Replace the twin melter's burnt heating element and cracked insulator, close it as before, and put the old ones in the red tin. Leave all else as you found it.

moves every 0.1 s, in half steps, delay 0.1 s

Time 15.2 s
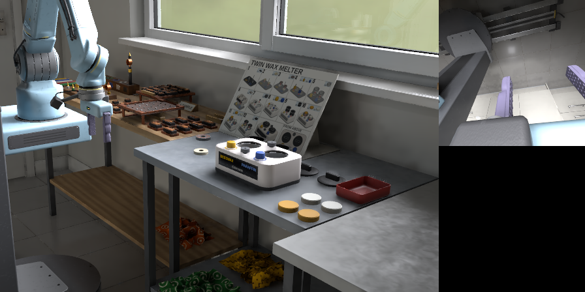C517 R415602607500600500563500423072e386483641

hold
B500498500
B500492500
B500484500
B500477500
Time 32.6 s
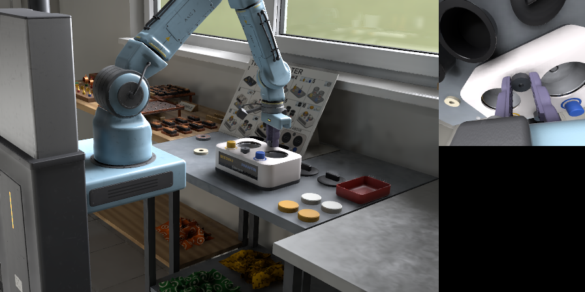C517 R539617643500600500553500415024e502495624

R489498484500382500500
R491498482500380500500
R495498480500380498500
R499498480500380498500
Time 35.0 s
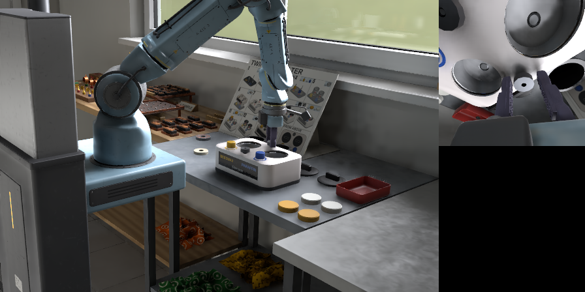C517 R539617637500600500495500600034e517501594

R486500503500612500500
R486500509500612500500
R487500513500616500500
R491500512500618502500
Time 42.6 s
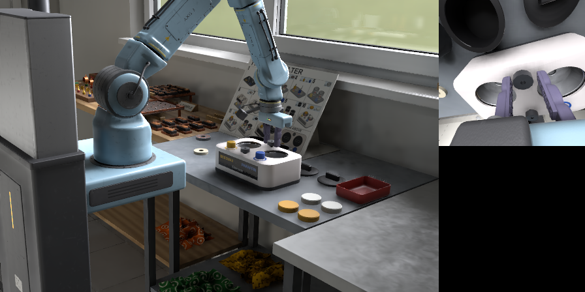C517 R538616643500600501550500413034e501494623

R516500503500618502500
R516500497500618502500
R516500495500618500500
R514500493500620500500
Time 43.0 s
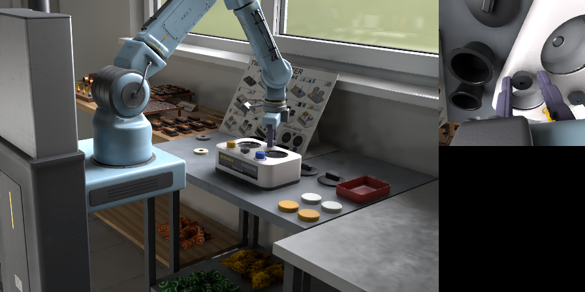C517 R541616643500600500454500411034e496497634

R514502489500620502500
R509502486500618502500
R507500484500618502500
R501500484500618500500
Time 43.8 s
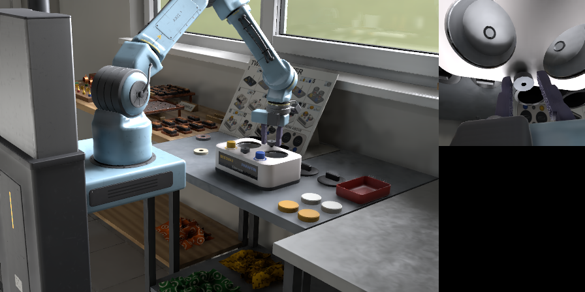C517 R542616637500600500424500565034e488506653

R494500500500534500484
R498500504500472500500
R504500508500416500500
R504500510500386498500
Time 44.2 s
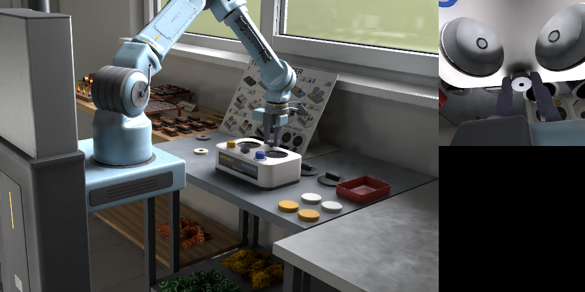C517 R542616638500600500422500563025e487506654

R503498512500380498500
R501498512500382500500
R497498512500382500492
R495498512500380498500
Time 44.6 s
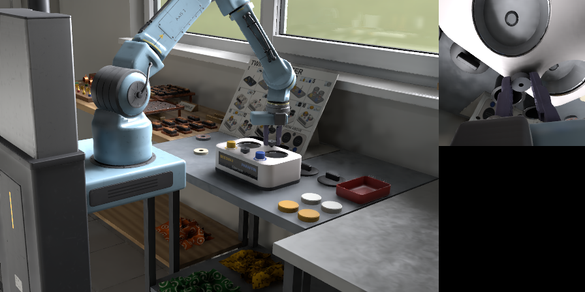C517 R543616641500600500402500479024e492501644

R490498510500380498500
R488498509500380498500
R486498507500382500500
R484498503500380500500
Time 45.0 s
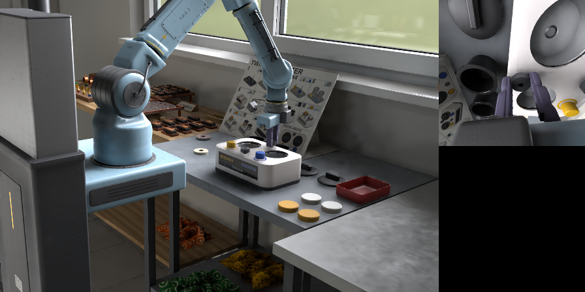C517 R541616643500600500456500410024e496497635

R484498499500382500500
R484498497500382500500
R484498493500382498500
R486498491500380498500
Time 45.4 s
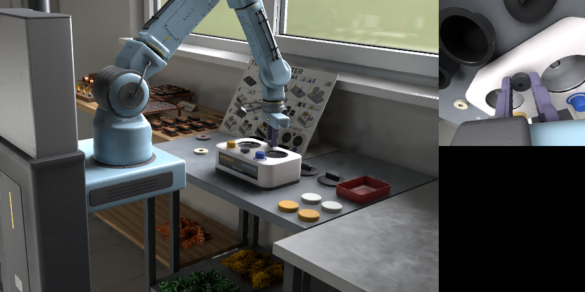C517 R538616643500600500552500415024e501495624

R487498487500380500500
R489498484498380500500
R493498484498382498500
R495498484498380498500
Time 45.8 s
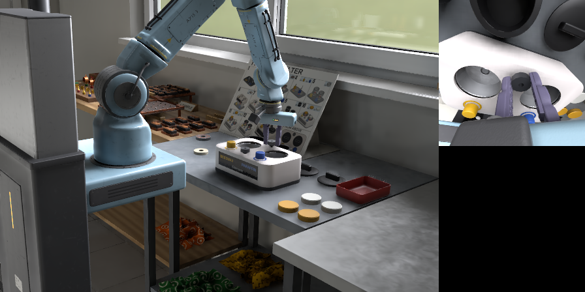C517 R537616641500600500599500488024e505494615

R499498484498380498500
R503498484500382500500
R505496486500382500500
R507496488500384498500
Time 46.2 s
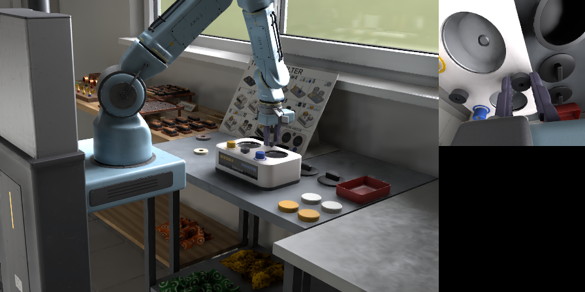C517 R537616639500600500571500570024e510496605

R510496490500386498500
R510494494500388498500
R512494495500390500500
R510492500500392500500
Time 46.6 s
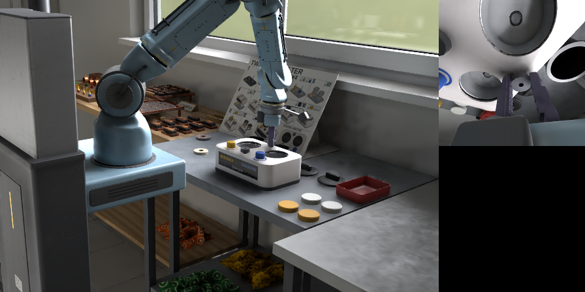C517 R539616638500600500505500600024e514498598

R510492502500392500500e531532438
R508492504500404500500e539544424
R504492502502446500500e526530449
R502500500
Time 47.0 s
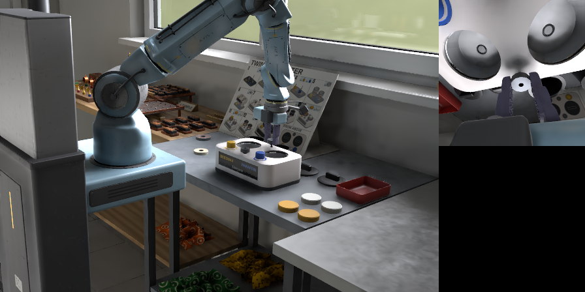C517 R541615638500600500437500578024e520505587

R500502500500498500500
hold
R500496500
R500484500
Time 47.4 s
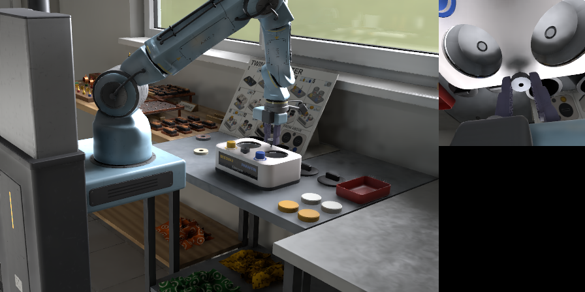C517 R541615638500600500435500576024e522506584

R496470504500510500500
R485454519500534500500
R474452535500560500500
R468474546500578502500e455456572
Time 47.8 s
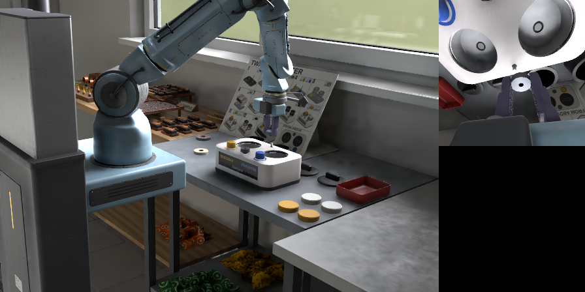C517 R539606642500600500455500589024e516500587

R466500550500586502500e458466592
R464512554500590500500e470482583
R464516548500590500500
R464520550500592500500
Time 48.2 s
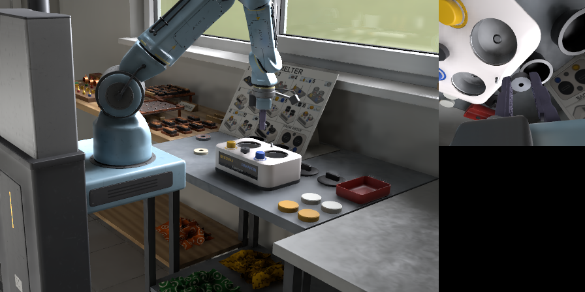C517 R532608651500600500511500599024e510495601

R462522552500592500500
R462522554500594500500
R462520554500594500500
R462522554500596500500
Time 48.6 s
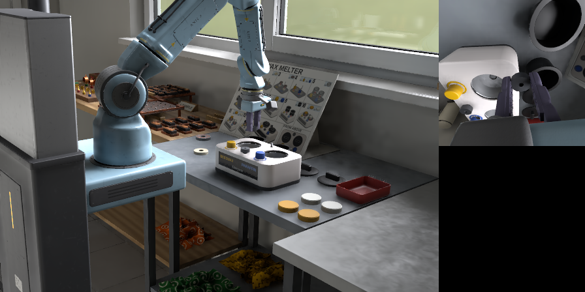C517 R524612663500600500572500569024e506495616

R462522554500598500500
R461522556500600500500
R457524558500604500500
R455526562500610502500
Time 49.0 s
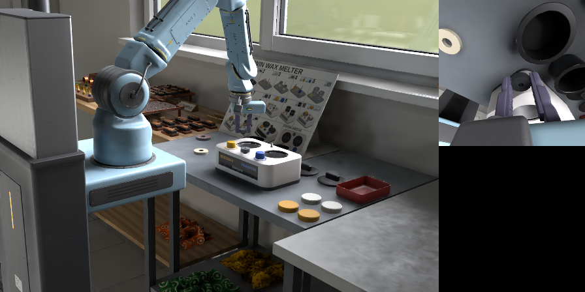C517 R516617675500600500600500502024e498497633

R457528562500612502500
R463542556500600500500
R468556546498580500500
R481560527500548500500
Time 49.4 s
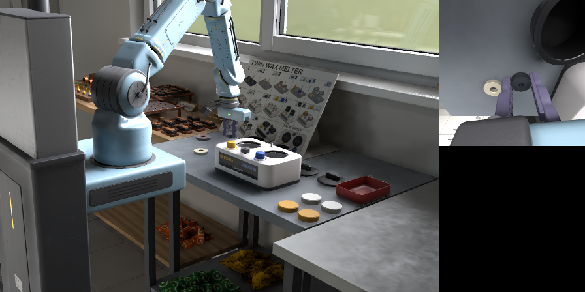C517 R507625687500600500573500432024e487502650

R494554508
R500542500
R500530500
R498516498
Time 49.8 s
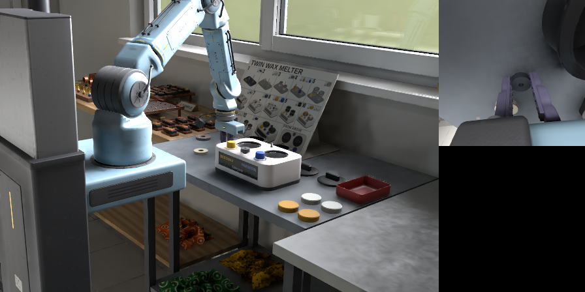C517 R506637690500600500563500422024e486512659

R500506498500500500500
hold
hold
R500500500500500500510
R500500500500500500507
